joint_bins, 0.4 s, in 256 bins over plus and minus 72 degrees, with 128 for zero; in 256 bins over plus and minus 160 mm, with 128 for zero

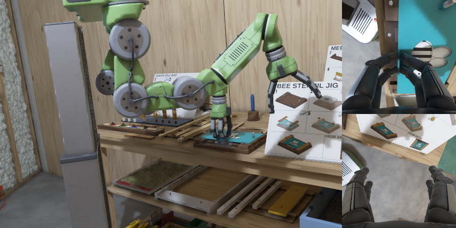R joints 0 -6 83 53 55 -142 83, 580 -197 246, 34 0 -94, 83 -47 30, 126, tips 18 -74 147, 18 74 147, -18 74 147, -18 -74 147. L joints -7 -29 72 66 126 138 -5, 445 160 51, 2 2 -100, 75 66 3, 0, tips 18 6 146, 18 -7 146, -18 -7 145, -18 6 145. Torso joints 758. Base. Camera 33 -1184 461, 14 97 -20, 98 -17 -10

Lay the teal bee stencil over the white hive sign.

128 128 128 128 128 128 128 255 128 128 128 128 128 128 128 128 128 128 128 128 128 128 128 128 128 128 128 4 128 153 143 128 93 153 128 95 149 128 161 151 128 128 128 128
